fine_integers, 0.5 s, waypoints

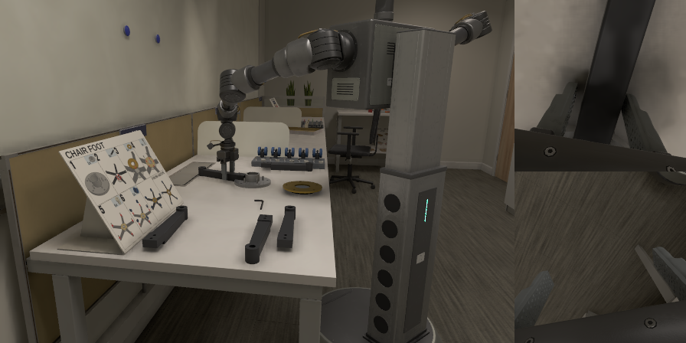R 258 -608 309, 0 0 -100, 0 100 0, 110. L 599 297 18, 0 0 -100, 43 -90 0, 50. Base. Camera -790 1123 429, 79 -56 -24, -58 -82 0
25808,-60831,30898,-11,-31414,-20,11000,59949,29706,1850,30607,6901,19,4993,0,0,0

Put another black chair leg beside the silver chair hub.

25801,-60805,30925,-16,-31415,-14,11000,59235,30449,6945,30722,6649,-88,4993,3,1,1
